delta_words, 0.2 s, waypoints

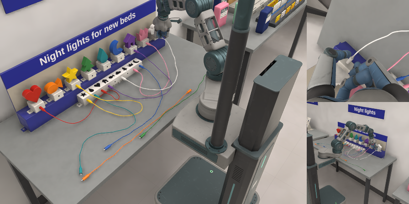R 41 930 1605, -6 95 30, -71 17 -69, 18, tips 0 -39 157, -16 0 127, 0 -2 144, 22 0 96. Base. Camera 1056, 0 67 74, 100 0 0

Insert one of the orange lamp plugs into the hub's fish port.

R right 12 up 7 near 36 cw 8 tipright 2 close 14t500500500i499500500m500491493r501500502 B500500500
